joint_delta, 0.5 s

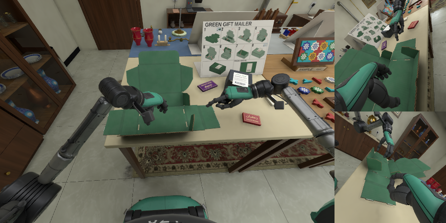R joints 31 49 -17 82 107 -79 -71, 497 -267 850, 2 34 -94, 25 91 34, 0, tips 33 78 94, 29 110 121, 6 40 64, -10 37 59, -22 38 54. L joints 32 24 -35 122 37 -84 4, 443 22 882, 3 -2 -100, -68 73 -4, 67, tips 15 -5 124, 21 -89 126, 4 -84 126, -13 -86 121, -27 -85 109. Torso joints 236. Base. Head -3 43. Camera 139 -4 1282, 63 -4 -77, -5 -100 1

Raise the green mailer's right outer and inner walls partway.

R506500505462522464484500t500500500i500500500m500500500r500500500l500500500 L422502465645297428711475t500486500i500515500m500510500r500510500l500508500 B500500500 E501500
